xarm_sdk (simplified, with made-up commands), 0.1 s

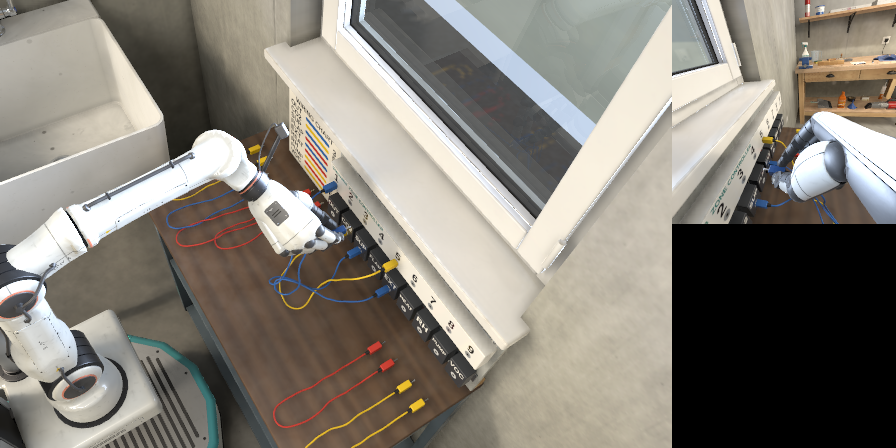R 648 -115 227, 64 -8 -76, -12 -99 1, 0, tips 21 53 177, 22 83 178, 10 64 89, -14 61 79, -31 60 72. Base. Camera 226 -631 1248, 35 43 -83, 83 -56 7
arm.set_servo_cartesian([647.8, -115.0, 227.3, 179.3, -40.2, -6.5])
arm.set_gripper_position(0)
arm.move_thumb(21.4, 52.8, 176.5)
arm.move_index(22.4, 82.7, 178.4)
arm.move_middle(9.6, 64.2, 89.1)
arm.move_ring(-14.1, 61.5, 79.4)
arm.move_little(-31.5, 59.8, 72.3)
base.move(0.0, 0.0, 0.0)

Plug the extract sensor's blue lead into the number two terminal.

arm.set_servo_cartesian([656.9, -70.3, 220.6, 180.1, -39.9, -5.0])
arm.move_thumb(23.5, 76.3, 168.5)
arm.move_index(26.1, 59.6, 169.5)
arm.move_middle(9.4, 64.1, 88.9)
arm.move_ring(-14.3, 61.4, 79.2)
arm.move_little(-30.7, 59.3, 72.3)
base.move(0.1, 0.0, 0.0)
